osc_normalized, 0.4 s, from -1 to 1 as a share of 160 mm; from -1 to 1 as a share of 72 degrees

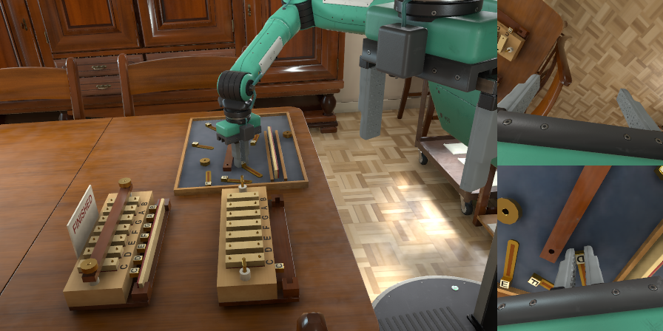R 563 -300 23, 0 0 -100, -89 -46 0, 13. L 484 399 388, 0 0 -100, -33 94 0, 110. Base. Camera 685 733 576, -12 -87 -48, -98 17 -6

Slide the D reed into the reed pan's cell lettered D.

[-0.022, 0.082, 0.197, 0.000, 0.002, 0.102, 1.00, 0.000, 0.000, 0.000, 0.000, 0.000, 0.000, -1.00, 0.000, 0.000, 0.000]
